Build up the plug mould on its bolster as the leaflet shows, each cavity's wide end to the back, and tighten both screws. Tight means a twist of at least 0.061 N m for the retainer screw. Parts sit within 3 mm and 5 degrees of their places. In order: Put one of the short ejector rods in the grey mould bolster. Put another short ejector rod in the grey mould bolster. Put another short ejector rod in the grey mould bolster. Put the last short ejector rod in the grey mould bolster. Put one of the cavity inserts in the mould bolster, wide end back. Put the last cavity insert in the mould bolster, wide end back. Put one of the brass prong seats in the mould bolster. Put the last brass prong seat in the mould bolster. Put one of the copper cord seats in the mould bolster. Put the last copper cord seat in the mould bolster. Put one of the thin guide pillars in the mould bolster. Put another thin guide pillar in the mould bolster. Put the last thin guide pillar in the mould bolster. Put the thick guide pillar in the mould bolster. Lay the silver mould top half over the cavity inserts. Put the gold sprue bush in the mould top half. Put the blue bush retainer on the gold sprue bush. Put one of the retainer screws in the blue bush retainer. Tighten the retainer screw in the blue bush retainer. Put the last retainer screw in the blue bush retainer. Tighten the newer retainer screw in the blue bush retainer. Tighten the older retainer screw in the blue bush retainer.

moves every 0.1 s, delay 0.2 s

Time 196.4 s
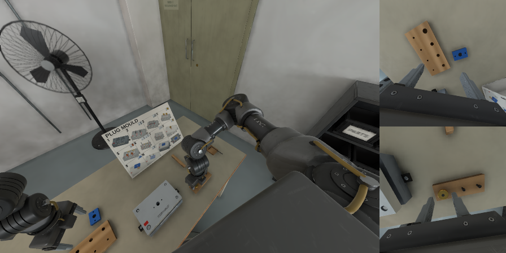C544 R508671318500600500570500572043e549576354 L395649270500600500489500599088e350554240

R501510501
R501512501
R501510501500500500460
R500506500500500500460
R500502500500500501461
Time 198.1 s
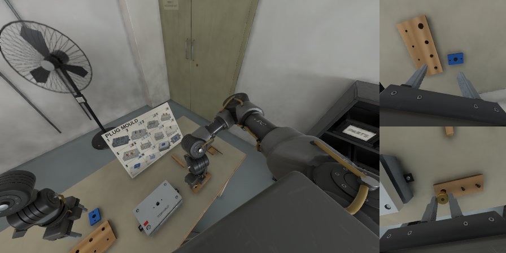C544 R507665318500600500570500572027e547572355 L391660279500600499461501592073e352562243

R454474474e437475489 L491532514501484501500
R447477469e430471481 L496521504
R444479467e430471475 L500510500
R445480468e439478471 L500503500501500500500
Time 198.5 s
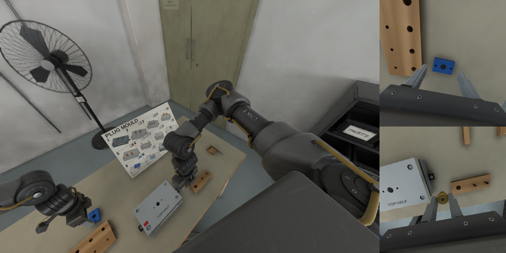C544 R489654308500600500570500572027e523559351 L387674286500600499439501579073e355571247

R451485471e452489474
R458491477e463495476 L500499501
R471507484e475508482
R481518490e483516487
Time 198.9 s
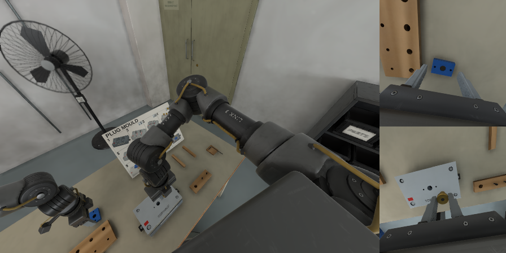C544 R469648297501600500570499572027e501553341 L387675286500600500439500579073e355572247

R491521495e492518493
R498516499e498514497
R500509500e500508499
R501504500e500502500
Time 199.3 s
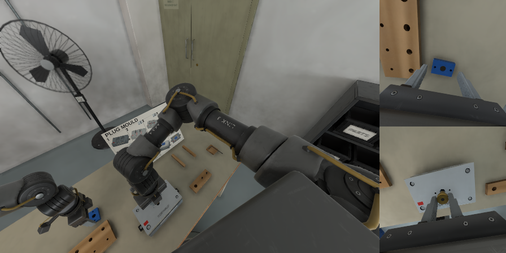C544 R463655294500600500570500572027e497559337 L387675286500600500439500579073e355571246

hold
R500499500
hold
hold
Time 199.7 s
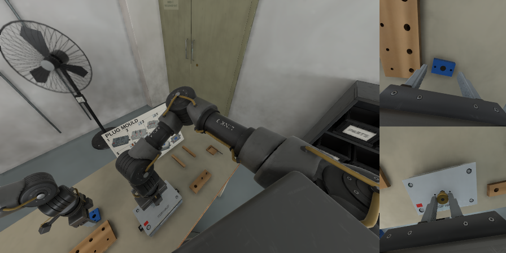C544 R463656294500600500570500572027e497559337 L387675286500600500439500579073e355571247

hold
L500501500
R500500499 L500502500
R500502499 L500504500
R500503500 L500504499
R500504500 L500504499
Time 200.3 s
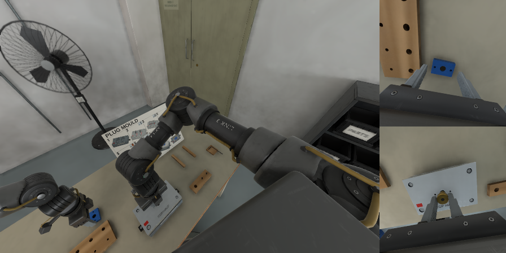C544 R463656294500600500570500572027e496560337 L387676286500600500439500579073e355572247

R500504500 L500504500
R500505500 L500504500
R500505500 L500504500500499500500
R500505500 L500504500
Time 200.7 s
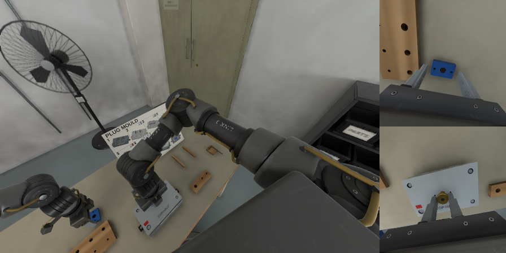C544 R463658294500600500570500572027e496561336 L387677286500600500439500579073e356573247

R500505500 L500504500
R500505500 L500504500
R500505500 L501504500
R500504500 L501504500
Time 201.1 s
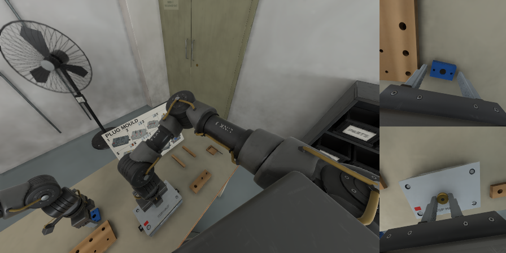C544 R463661294500600500570500572027e496563336 L387679286500600500438500579073e356574247

R500504500 L500504500
R500503500 L500503500
R500502500 L500502500
hold
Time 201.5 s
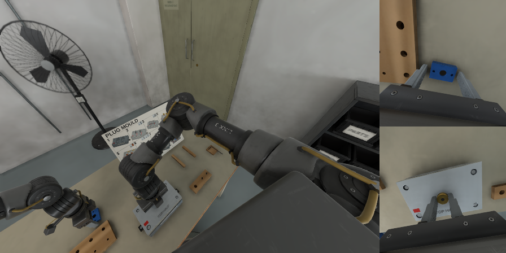C544 R463662294500600500570500572027e496564336 L387681286500600500438500579073e356576247

hold
L500499500500500500460
L500499500500500500460
L500500500500500500460
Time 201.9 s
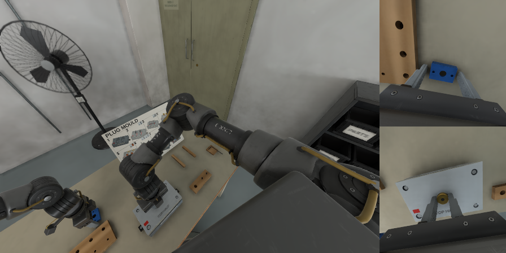C544 R463663294500600500570500572027e496565336 L387681286500600500438500579069e356576247

L500500500500500500460
L500500500500500500490
L500500500500500500490
L500500500500500500490
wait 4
R500500500500500500510
R500500500500500500508
hold
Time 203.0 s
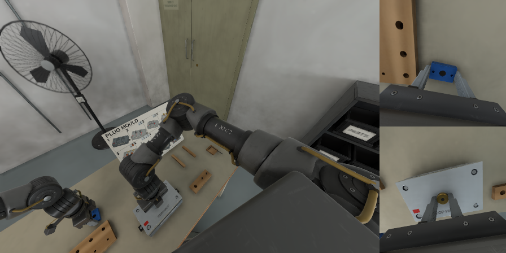C544 R463663294500600500570500572027e496565336 L387681286500600500438500579057e356576247

hold
R500495500 L501495500
R501486500 L502487500500501500500
R505481503500496500500 L509479501500505500500
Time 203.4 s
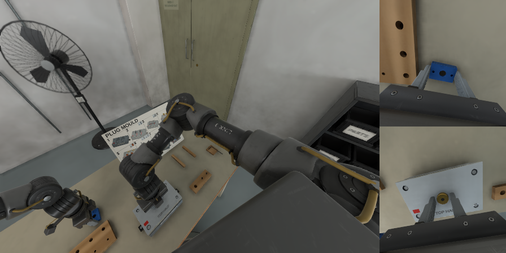C544 R463663294500600500570500572035e496564336 L387681286500600500438500579057e356575247

R513482508500490500500 L521476502500511500500e503484513
R526490516500481500487 L537477505500519500500
R540500526500470500500 L553478507499528500500
R551508533499462500500 L563480508499533500500
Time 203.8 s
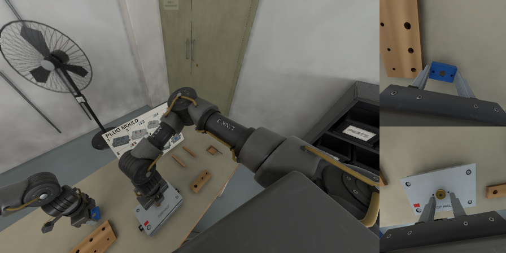C544 R467656297500600500562500578035e501558341 L393673287500600500447500585057e358570252

R556511536499458500500 L566480509500534500500
R558511537500456500500e560498526 L566481509500535500500e541492550
R558511536500455500500 L566480508500535500500e546489550
R556510535500456500500 L566480507500535500500e552488548
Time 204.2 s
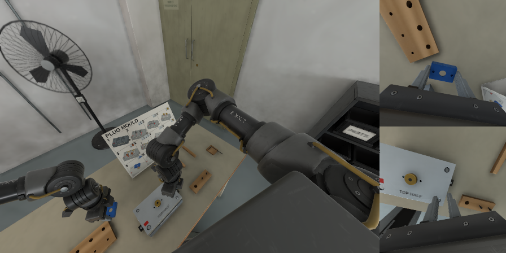C544 R488659309500600499512501599022e523558351 L418664289500600500491500600057e371567270

R554510535500458500500e577511513 L567480507500535500500e559478547
R545513529500465500500 L563482508499533500500e561474541
R535518522500473500500 L557483507499531500500
R520520513501483500500e533521498 L545491505500524499500
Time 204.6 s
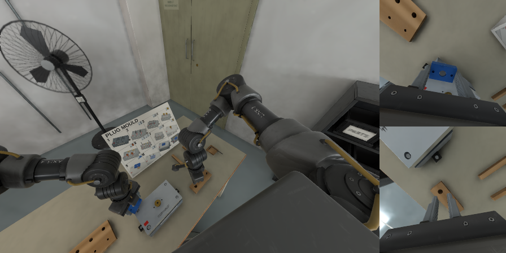C544 R511663324500600500454500589022e553560357 L445656293500600500541500591057e395559289

R508518505501492500500e519524496 L530503503500517499500
R501513501 L517512502500510499500
R499506500 L507515501
L502513500501501500500
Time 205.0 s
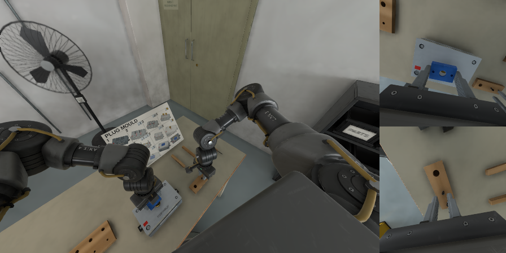C544 R518671329500600500436500577022e561568356 L462654294500600499568501574057e409559295

hold
hold
hold
hold
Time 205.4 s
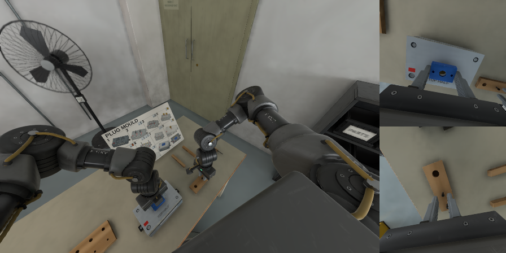C544 R518672328500600500436500577022e562568356 L463659295500600500569500572057e410562295

hold
hold
R500500500
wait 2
R500501500
R499502500 L499501499
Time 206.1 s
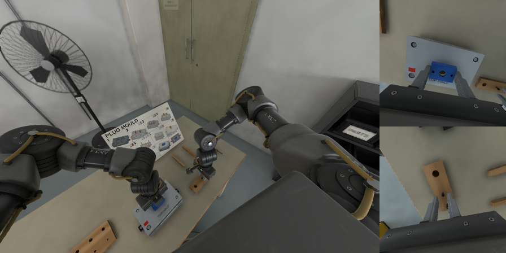C544 R518672329500600500436500577022e562568356 L463658295500600500569500572057e410562295

R499503500 L499501498500501500500
R499503500 L500501499
R500504499 L500502500
R500504499 L500503500
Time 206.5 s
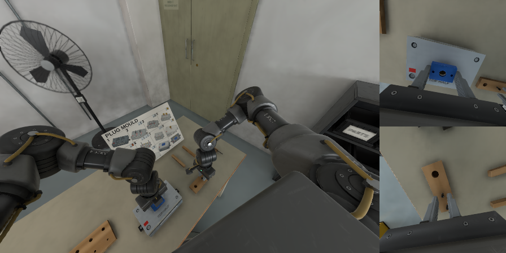C544 R518673329500600500436500577022e561569356 L463659294500600500570500572057e409562295

R500504500 L500504500
R499503500 L500504500
R499504500 L500505500
R500504500 L500504499
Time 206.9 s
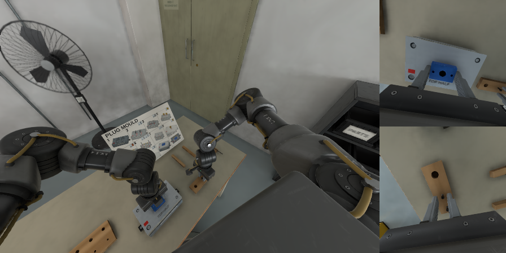C544 R518675329500600500436500577022e561570356 L463661294500600500570500572057e410563295

R500503500 L500503499
hold
hold
L500500500
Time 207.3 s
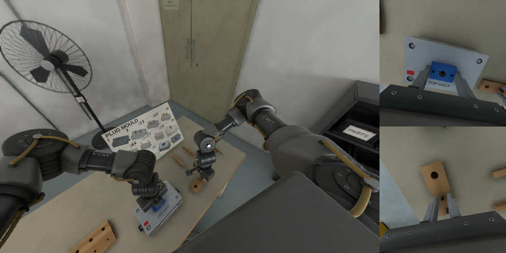C544 R518676329500600500436500577022e561571355 L463662294500600500570500572057e410565295

R500500500500500500478
hold
hold
hold
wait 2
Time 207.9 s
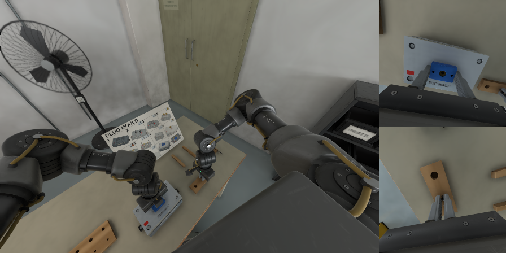C544 R518676329500600500436500577007e561571355 L463662294500600500570500572057e410565295

hold
hold
L500500500500500500510
L500500500500500500508
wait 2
R500495499 L500496500
R500488499 L500487500
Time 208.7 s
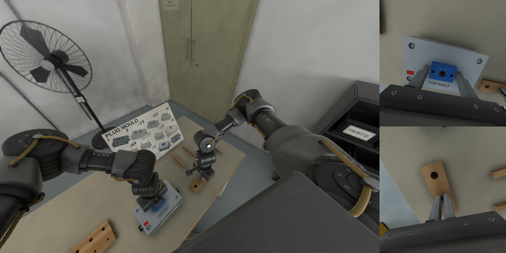C544 R518676329500600500436500577007e561571355 L463662294500600500570500572065e410565295

R498480499500499500500 L495480498
R494472496500496500500 L488477495
R484471489500488499500 L474481490
R470476480500478499500 L457488484e458485483
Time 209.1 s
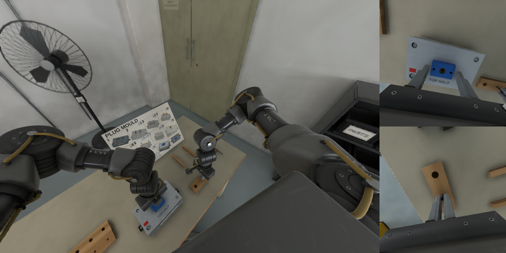C544 R517670328499600500435500576007e560566356 L462656294500600500570500572065e407559294

R457481471500470499500 L445495480e447489475
R448481466500464500500 L438497478e440493466
R445481463500461500500 L436497476e439493459
R445481463500461500500 L437496476e441493452
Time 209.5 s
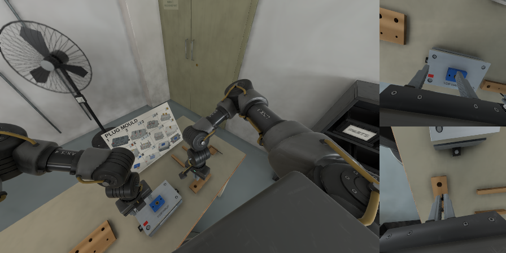C544 R503660319500600500413500550007e538560355 L444651287500600500570500572065e386554284

R446482462500461500500 L439495476e445491446
R445482462500460500500 L438495477e447492438
R448483464500462500500 L442496478e456492439
R452484468500466500500 L449497481
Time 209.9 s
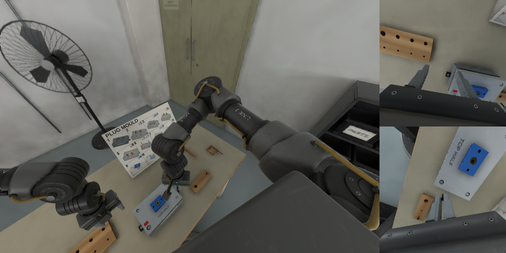C544 R480652304500600500400500495007e509554345 L417650278500600500570500572065e363551262

R462492474499472500500 L461497485
R474503482499480501500 L474498491
R485512490500488501500 L487499496
R494516497 L495499499
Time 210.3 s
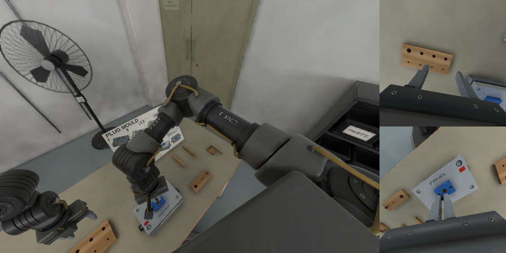C544 R462648293501600500413501451007e494551335 L398648271500600500570500572065e352549244

R499513500
hold
R500501500 L501500500
hold
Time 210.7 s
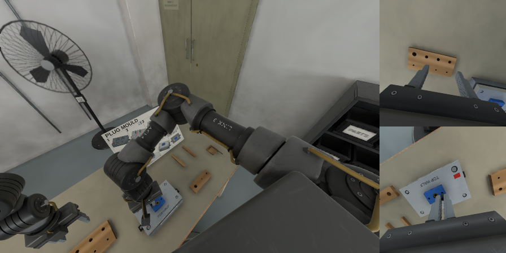C544 R459653290500600500417500445007e492555333 L395648270500600500570500572065e351549241

hold
hold
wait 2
R501500500
R502501500
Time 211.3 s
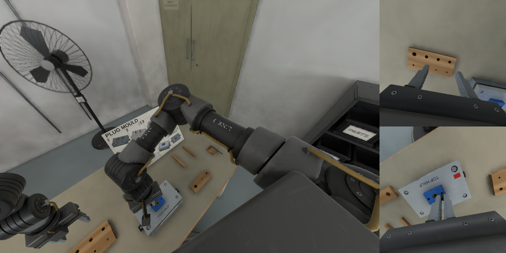C544 R459653290500600500416500445007e491555333 L395648270500600500570500572065e351549242

hold
R501502500
R501503499
R500504499
R500505500
